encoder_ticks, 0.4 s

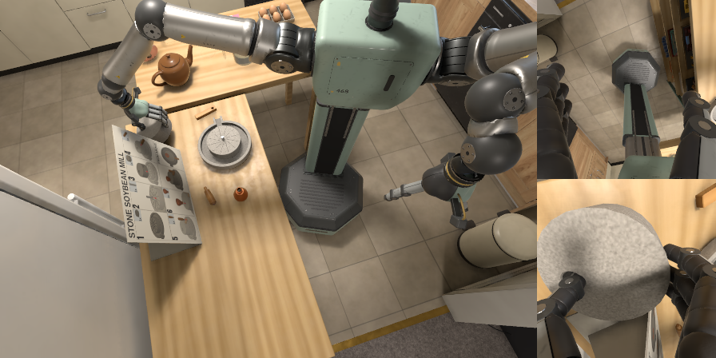R joints -15 112 -69 70 -12 57 -18, 130 -767 83, -8 27 -96, -29 92 28, 80, tips 0 -53 144, 23 47 147, 0 44 146, -23 47 147. L joints 150 24 -124 107 -71 50 -105, 466 133 420, 0 0 -100, 0 -100 0, 126, tips 0 76 145, 23 -74 147, 0 -74 147, -23 -74 147. Torso joints 808. Base. Camera 741 -165 1065, -40 -9 -91, -15 99 -4
1875,3323,1261,2845,1917,2694,1844,80,0,-53,144,23,47,147,0,44,146,-23,47,147,3758,2324,640,3264,1241,2615,848,126,0,76,145,23,-74,147,0,-74,147,-23,-74,147,808,0,0,2048

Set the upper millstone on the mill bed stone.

1916,3419,1218,2872,1909,2775,1838,65,0,-12,138,23,25,145,0,23,144,-23,25,145,3759,2330,638,3269,1241,2612,847,126,0,76,145,23,-74,147,0,-74,147,-23,-74,147,809,0,0,2048
